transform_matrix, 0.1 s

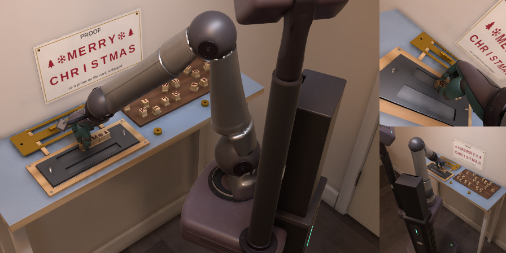R 493 57 31, 0 1 -100, 90 -43 0, 5, tips 16 32 124, 17 60 126, 7 45 63, -10 43 56, -22 42 50. Base. Camera -205 874 1013, 31 -68 -66, -90 -43 2
matrix: 0.432 0.902 0.002 0.493 0.902 -0.432 0.009 0.057 0.009 -0.002 -1.000 0.031; gripper: 0.005; thumb: 0.016 0.032 0.124; index: 0.017 0.060 0.126; middle: 0.007 0.045 0.063; ring: -0.010 0.043 0.056; little: -0.022 0.042 0.050
base: 0.000 0.000 0.000

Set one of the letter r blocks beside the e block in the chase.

matrix: 0.432 0.902 0.002 0.494 0.902 -0.432 0.009 0.057 0.009 -0.002 -1.000 0.031; gripper: 0.007; thumb: 0.016 0.029 0.124; index: 0.016 0.061 0.125; ring: -0.010 0.042 0.056; little: -0.021 0.042 0.051
